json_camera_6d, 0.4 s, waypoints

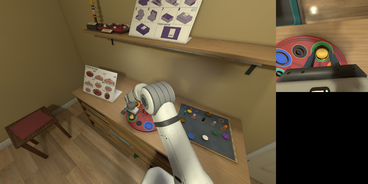R -52 209 837, 0 75 66, -84 -36 41, 45. Base. Camera 743, 0 -76 -65
{"arm": {"position": [-0.052, 0.209, 0.837], "rotation": [-0.547, 0.553, -0.629, -0.837, -0.360, 0.412], "gripper": 0.045}, "base": [0.000, 0.000, 0.000]}

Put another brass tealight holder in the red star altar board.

{"arm": {"position": [-0.052, 0.209, 0.837], "rotation": [-0.547, 0.553, -0.629, -0.837, -0.360, 0.412], "gripper": 0.061}, "base": [0.000, 0.000, 0.000]}
